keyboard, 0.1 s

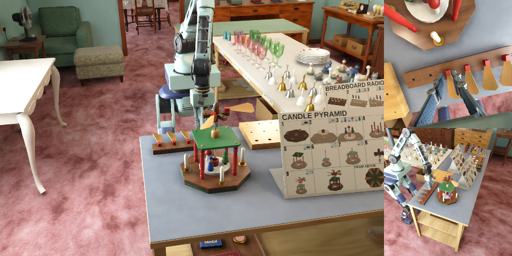R 33 712 1391, 0 100 -3, -98 0 -19, 24. Base. Camera 794, -1 45 89, 100 2 0

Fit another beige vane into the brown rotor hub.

-
